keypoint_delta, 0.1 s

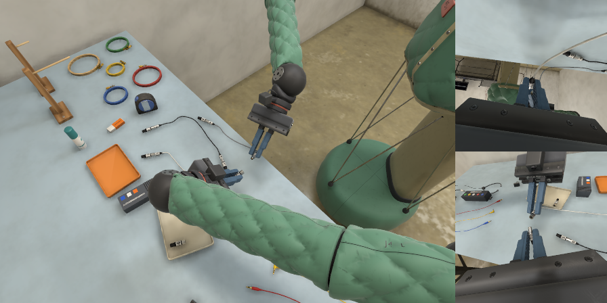R 55 615 393, -43 57 -70, -86 -3 51, 9. L -1 631 330, 66 59 47, -54 -6 84, 10. Camera 1527, -3 84 54, 100 3 0

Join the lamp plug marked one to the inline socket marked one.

R498506501480494507496495500 L505501491489491516483489537
